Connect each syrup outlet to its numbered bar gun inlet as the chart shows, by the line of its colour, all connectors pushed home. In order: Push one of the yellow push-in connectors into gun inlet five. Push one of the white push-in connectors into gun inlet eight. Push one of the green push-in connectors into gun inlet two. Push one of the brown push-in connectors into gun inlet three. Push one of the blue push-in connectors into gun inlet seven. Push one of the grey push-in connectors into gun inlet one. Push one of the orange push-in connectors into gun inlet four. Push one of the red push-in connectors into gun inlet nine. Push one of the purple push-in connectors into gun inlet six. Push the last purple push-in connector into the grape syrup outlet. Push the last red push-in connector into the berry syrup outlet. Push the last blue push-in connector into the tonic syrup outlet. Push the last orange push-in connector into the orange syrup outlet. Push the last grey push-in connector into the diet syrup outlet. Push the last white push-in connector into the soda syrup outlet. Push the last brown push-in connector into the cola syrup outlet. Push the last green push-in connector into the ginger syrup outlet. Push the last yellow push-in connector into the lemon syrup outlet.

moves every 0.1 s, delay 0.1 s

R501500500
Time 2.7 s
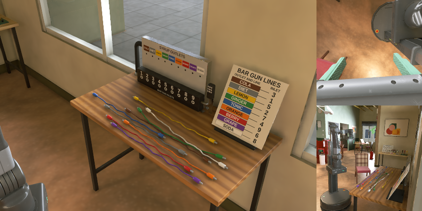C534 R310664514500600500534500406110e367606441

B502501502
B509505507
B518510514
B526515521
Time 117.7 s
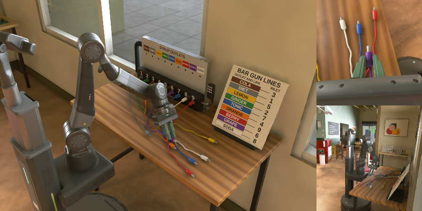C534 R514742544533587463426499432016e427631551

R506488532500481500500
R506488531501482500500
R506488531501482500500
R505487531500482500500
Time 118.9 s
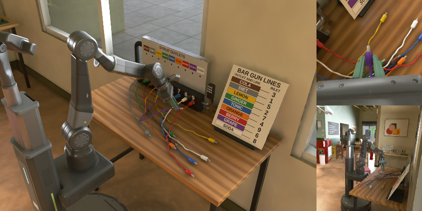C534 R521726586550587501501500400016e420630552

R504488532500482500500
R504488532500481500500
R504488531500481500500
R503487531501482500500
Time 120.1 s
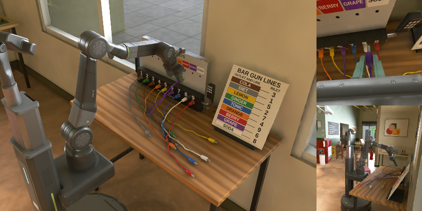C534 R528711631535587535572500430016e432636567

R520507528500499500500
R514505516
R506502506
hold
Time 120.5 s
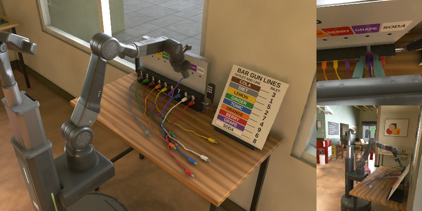C534 R535714642534587536573500432016e439641574

hold
hold
hold
hold
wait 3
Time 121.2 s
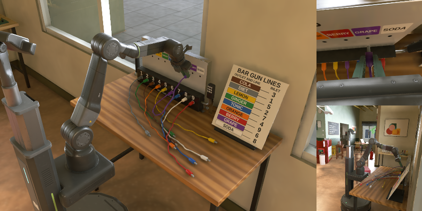C534 R535714642534587536573500432016e439641574

R503499503
R507498507501500500500
R508499508
R506499506
R505499506
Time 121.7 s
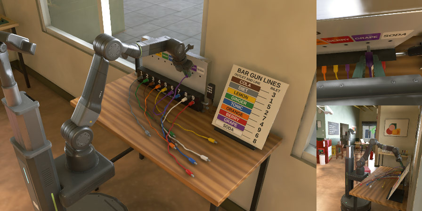C534 R538714645534587536573500432016e442643576

R506499507
R506499507
R507499507
R507499507
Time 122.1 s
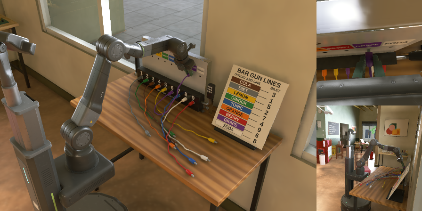C534 R540714648533587536573500432016e444645579

R508499507
hold
hold
R501499501
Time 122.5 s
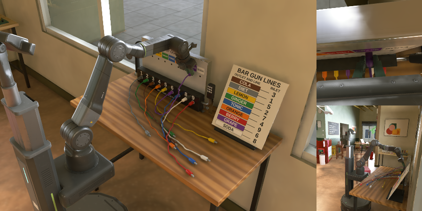C534 R541714649533588535573500432016e446646580

R499499498
R498499498
hold
hold
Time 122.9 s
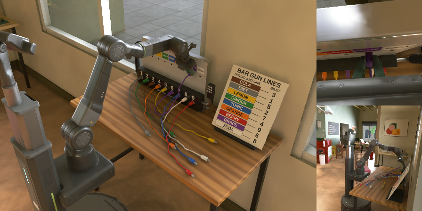C534 R541714649534587537573500432016e445645579

hold
R499498499
R500498500500500500511
hold
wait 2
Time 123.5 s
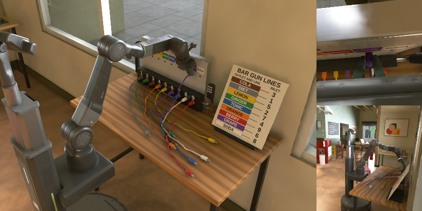C534 R541714649534587536573500432018e445645579

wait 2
R499499499
R496492496
R492485492
R483481480
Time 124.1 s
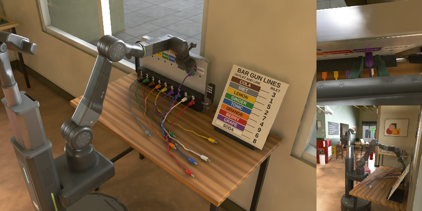C534 R541712648534587537573500432027e443644577

R477483468
R479490456500504500500
R487500449500508500500
R494506448500513500500
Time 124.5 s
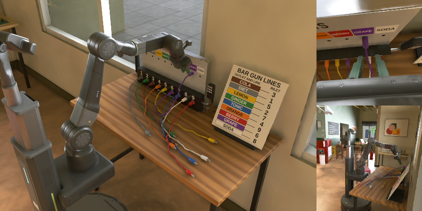C534 R533707633536586535570500429027e433636565

R498508449500517500500
R500509451499519500500
R500508453499519500500
R500508454500519500500
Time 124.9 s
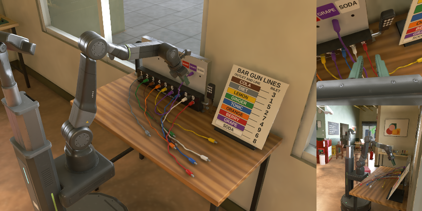C534 R533710611543586525551500414027e427632557

R499509454500520500500
R499510454499520500500
R499511455499519500500
R499511455500519500500
